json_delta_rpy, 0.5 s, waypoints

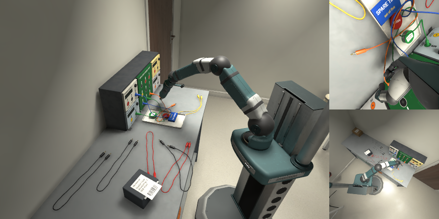R 392 -633 88, -13 -85 -51, 65 32 -69, 12, tips 17 28 106, 18 66 108, 6 43 74. Base. Camera 666 625 857, -18 -79 -58, -98 22 0

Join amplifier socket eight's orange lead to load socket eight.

{"arm": {"position": {"x": -20.8, "y": 20.9, "z": -5.9}, "rotation": {"roll": 15.0, "pitch": -15.3, "yaw": -34.8}, "thumb": {"thumb_x": -0.1, "thumb_y": -0.1, "thumb_z": -0.1}, "index": {"index_x": 0.0, "index_y": 0.1, "index_z": 0.0}, "middle": {"middle_x": 0.0, "middle_y": 0.0, "middle_z": -0.1}}, "base": {"forward": 0.1, "left": 0.0, "turn_left": 0.0}}
